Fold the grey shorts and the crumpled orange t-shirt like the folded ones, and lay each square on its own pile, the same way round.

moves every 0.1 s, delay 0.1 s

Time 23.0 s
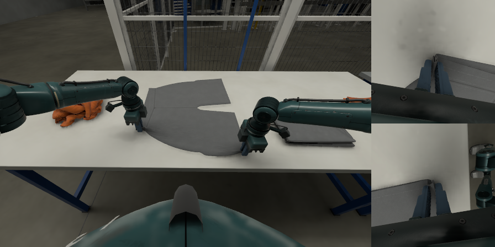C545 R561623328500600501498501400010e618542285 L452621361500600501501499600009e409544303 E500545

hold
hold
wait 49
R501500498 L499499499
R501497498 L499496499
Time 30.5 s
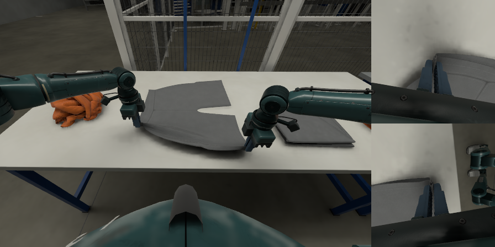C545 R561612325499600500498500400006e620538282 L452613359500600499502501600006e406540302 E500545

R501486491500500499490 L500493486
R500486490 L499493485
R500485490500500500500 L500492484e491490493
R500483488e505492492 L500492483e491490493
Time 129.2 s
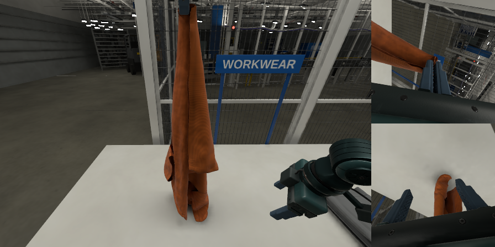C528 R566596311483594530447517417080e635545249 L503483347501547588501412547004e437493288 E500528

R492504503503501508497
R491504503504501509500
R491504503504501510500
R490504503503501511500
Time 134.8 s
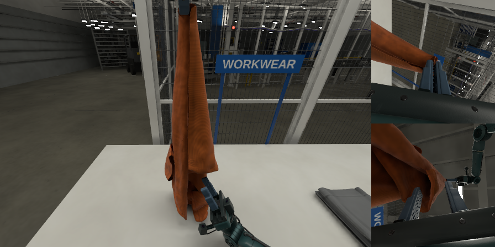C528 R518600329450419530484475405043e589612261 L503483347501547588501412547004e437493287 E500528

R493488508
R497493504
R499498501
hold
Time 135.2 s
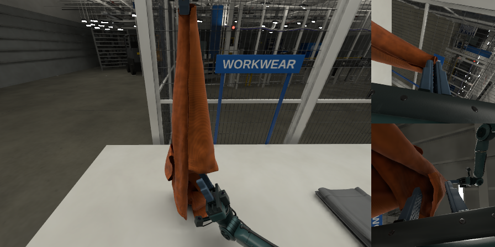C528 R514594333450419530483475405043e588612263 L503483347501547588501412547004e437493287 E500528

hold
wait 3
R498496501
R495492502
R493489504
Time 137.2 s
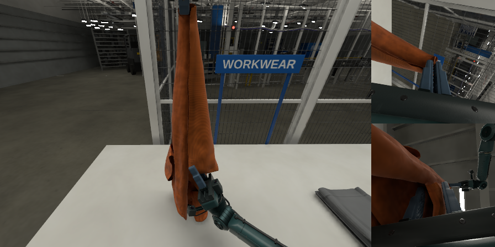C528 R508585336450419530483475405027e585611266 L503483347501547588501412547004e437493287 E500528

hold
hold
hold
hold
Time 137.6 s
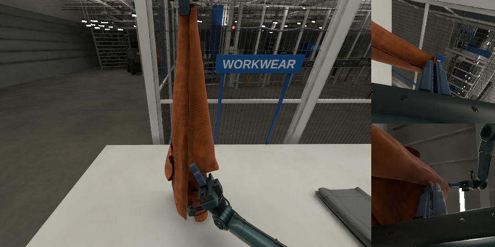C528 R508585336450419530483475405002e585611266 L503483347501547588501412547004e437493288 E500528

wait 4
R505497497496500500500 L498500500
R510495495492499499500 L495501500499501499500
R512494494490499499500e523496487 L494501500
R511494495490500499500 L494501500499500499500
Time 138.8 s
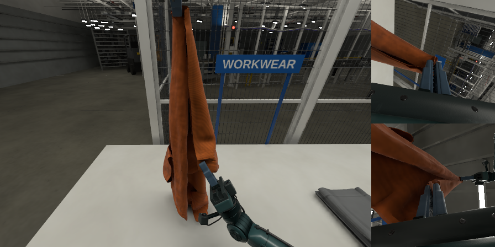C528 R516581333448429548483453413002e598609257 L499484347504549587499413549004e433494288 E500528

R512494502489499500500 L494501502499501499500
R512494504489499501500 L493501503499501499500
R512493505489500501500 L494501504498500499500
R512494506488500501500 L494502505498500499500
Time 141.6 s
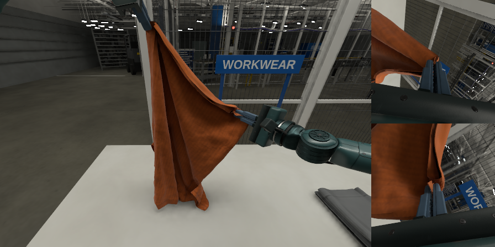C528 R547551361446502584524404517002e630544263 L478489367517562576495423564004e422504293 E500528

R508484503487496507500e497463493 L492501501498501499500
R508482501486496508500e496467492 L491502500498501499500
R508480500486496508500 L491502500498501498500
R507479499486495508500 L491501498498501498500
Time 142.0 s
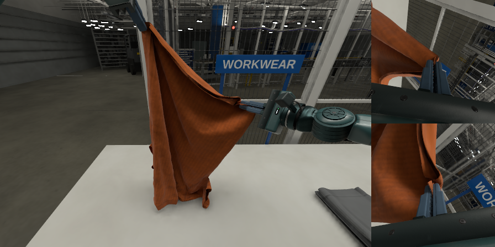C528 R551544362441511580533413537002e629529260 L474489367518564575495425566004e420504293 E500528

R507479498487494509500 L490501496498501499500
R506480497487494509500 L491502494498501499500
R506479497487494508500 L492502493498501498500
R505479496488493507500 L491502492498501498500
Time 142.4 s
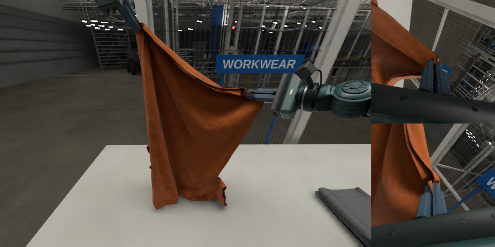C528 R554535361432518571540428556002e628522257 L470490365521566572494427568004e417506292 E500528

R504479495489493507500 L491502492497501499500
R504480494489493507500 L492501491497501499500
R503479492489492507500 L492501491
R503479491489492506500 L491502490498500499500
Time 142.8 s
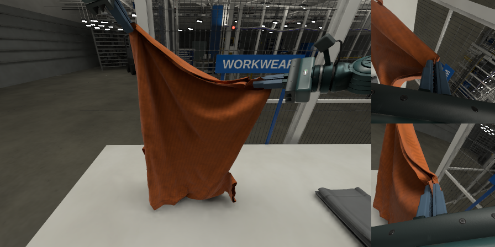C528 R556525358423521560540443572002e628521257 L466491361523568570494429571004e413507291 E500528

R502480492490493505500 L492502491498501498500
R501481492491493505500 L493501492498501499500
R500481492492492505500 L493501492498501499500e492500494
R501481493492492504500 L493501491498501499500
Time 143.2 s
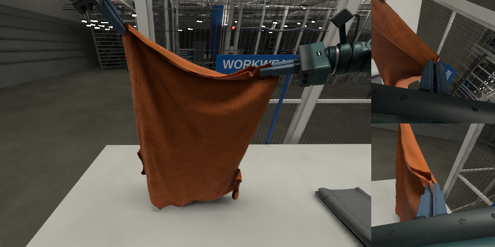C528 R556516355415523547535458584002e628522259 L463491358525569568494431573003e409508290 E500528

R501482493493492504500 L493501492498501499500
R499482493493492504500 L493501493
R500483495493493503500 L494502493499500499500
R499483495494493502500 L494501493498500499500
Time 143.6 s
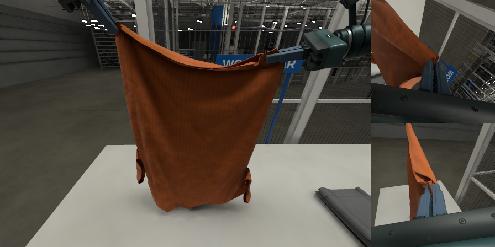C528 R556508352409522534527470592002e625523264 L460492354527570566494433574003e406509287 E500528

R498484495495493502500 L494501493498501499500
R498484496495493501500 L494501493499501499500
R499484496496493501500 L495501494499501499500
R498485496496493501500 L495501494498500499500
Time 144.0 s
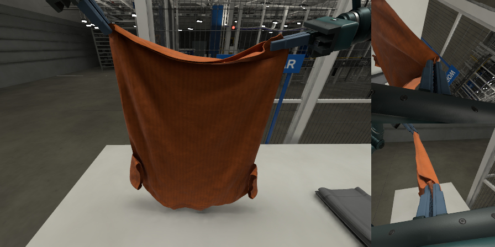C528 R556501350405522522517478596002e622522271 L457492351529571564494435575003e403510286 E500528

R498485496495493501500 L495501494498500499500
R497485497495493501500 L495501494499501499500
R497486497496494501500 L495501495499501499500
R498492498498496501500
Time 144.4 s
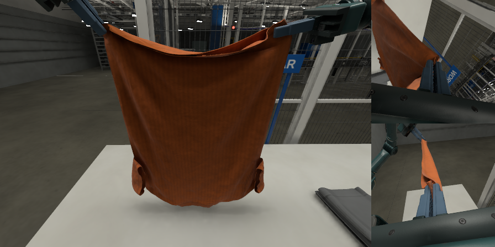C528 R555495348403522512509484598002e616520277 L455493349530572563493436577003e401511285 E500528

L499500499
hold
hold
hold
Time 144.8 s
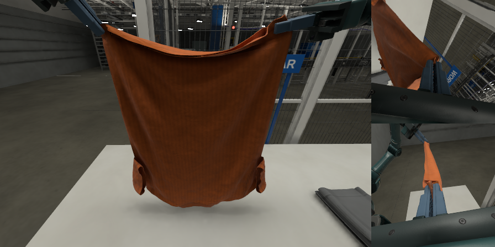C528 R555493348403521508505486599002e614520279 L455493348531572562493437577003e400511285 E500528

hold
hold
hold
hold
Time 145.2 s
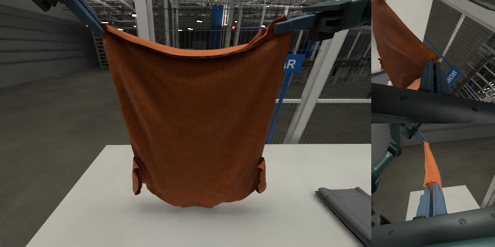C528 R555493348403521508505486599002e614520279 L455493348531572562493437577003e400511285 E500528

hold
hold
hold
hold
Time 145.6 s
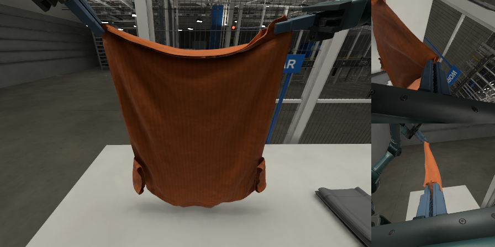C528 R555493348403521508505486599002e614520279 L455493348531572562493437577003e400511285 E500528

hold
hold
hold
hold
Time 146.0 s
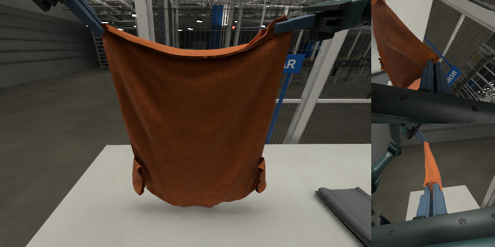C528 R555493348403521508505486599002e614520279 L455493348531572562493437577003e400511285 E500528

hold
hold
hold
hold
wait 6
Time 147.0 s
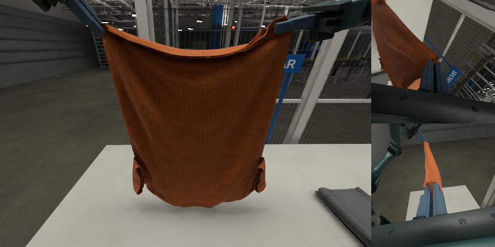C528 R555493348403521508505486599002e614520279 L455493348531572562493437577003e400511285 E500528

hold
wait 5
R504500504500503500500 L503499497499499498500
R507499509500506499500e501504501 L507499494497497497500
R509499510500507499500 L509499492497497496500
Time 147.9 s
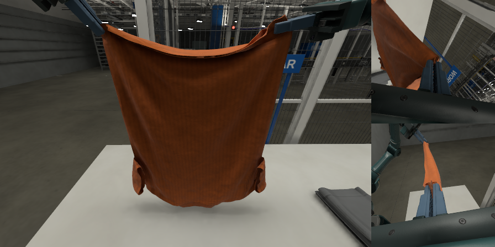C528 R555493349403521510507486599002e615520279 L455493348531572562492437577003e400511285 E500528

R509500511500507500500 L509500492497497496500
R508500511500508500500 L508501492497496496500
R508499511500508499500e502502498 L509500491496496496500
R509499512499509499500e501503501 L511499491496497495500
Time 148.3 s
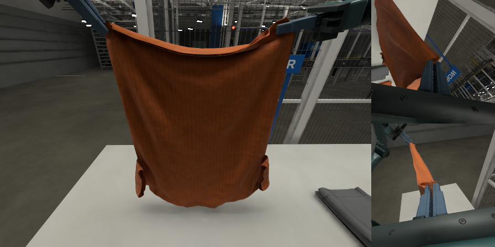C528 R559493353404522519516486598002e615521279 L458493345532573560485441579003e401511285 E500528

R509500513499509499500e501503500 L512499491496496495500
R509499514500510499500e501502500 L513499491496496494500
R510499514500510499500e501503500 L513499490496496494500
R510499515500511499500e501504501 L514499489496495494500
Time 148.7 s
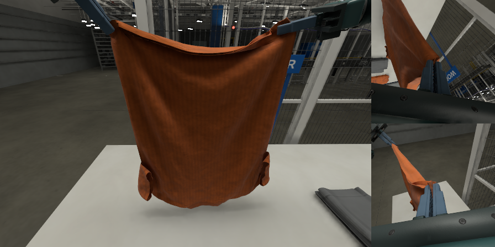C528 R563493359409524533531486594002e616522279 L464493340534574557475448582003e403509285 E500528

R510499516500511499500e500503501 L515499488495495494500
R510499516500512499500 L517499488495495493500
R509500517500512499500 L518499488495495493500
R509499517500512499500 L518500488495495493500
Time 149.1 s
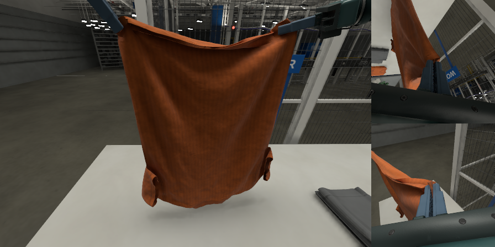C528 R567493366416525548546485588002e616523279 L471493335537575555465457583003e405508286 E500528

R509499517500513499500 L519500488495495493500
R508499517500513499500 L520500489495495493500
R508499516500512499500 L520499488495494493500e507493500
R507499515500512499500 L520499489495495493500e507493499
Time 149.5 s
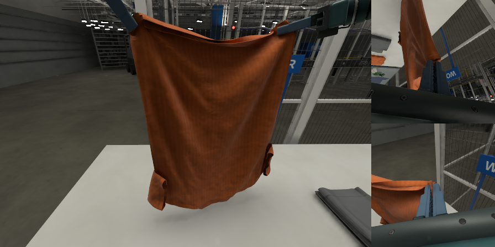C528 R571493374427527563561485577002e616522278 L479493330541575552454468583003e408506287 E500528

R507499515500512499500 L520499489495495493500
R506499516500512499500 L520499489495495493500
R505499515500512499500 L520499490495495494500
R504500514500511499500 L519500491495495494500
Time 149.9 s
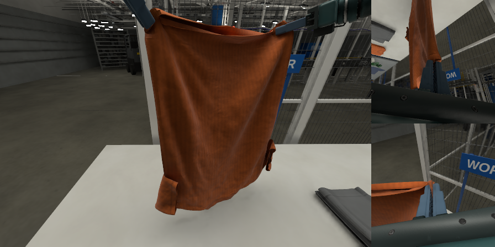C528 R574492380438528574573484567002e615520278 L487492326544575550446478581003e411504287 E500528

R504500512500510499500 L519500492496496494500
R504499512500510499500 L518499492496496494500
R503499511500510499500 L517499492496496495500
R503500510500509499500 L516499493497496495500
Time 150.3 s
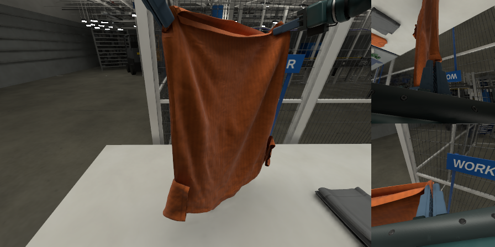C528 R576492386453529584583483553002e613517279 L496492321547574547438490578003e416502288 E500528

R502500509500508499500 L516500494497497495500
R502500509500508499500e495491500 L515500494497497496500
R502499509500507499500e495491500 L514499495497497496500
R502499507500507499500 L513499495497497496500
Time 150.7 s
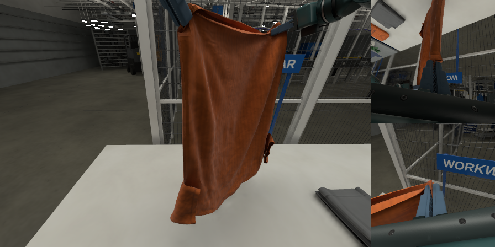C528 R577492390463529588588482543002e611514279 L503492319549574546434497575003e419501289 E500528

R501500507500507500500 L512500495497497496500
R499501507500506500500e492485497 L512500496498497496500
R501499506500506499500e490477492 L511499496498498497500
R503498503e493484493 L506499497498499498500
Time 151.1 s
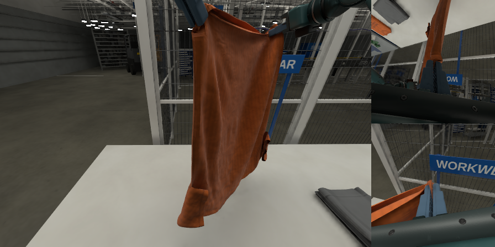C528 R578493394473530592592481533003e609510279 L509492316552572546430505571003e422500290 E500528

R502499500
hold
hold
L500500500
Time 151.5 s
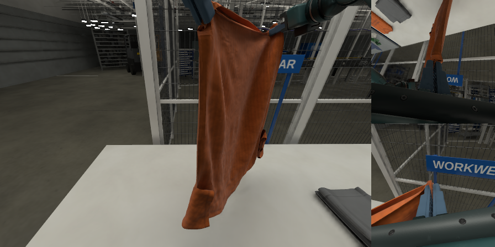C528 R579492395477530593593480530003e607506277 L511492316553572545429508570003e424499290 E500528

hold
hold
B500499501
B499497502
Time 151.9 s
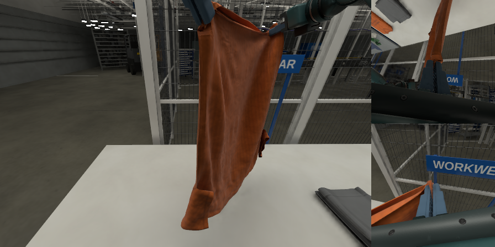C528 R579492395477530593593480530003e607506277 L511492316553572545429508571003e424499290 E500528

B497494505
B496490507
B495487509
L501500499500499500500 B494484511
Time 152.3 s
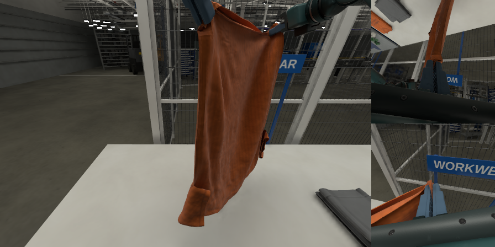C528 R579492395477530592593480530003e607506277 L511492316553572545430508571003e424499290 E500528

B493481513
B492478515
B491476517
B490474519
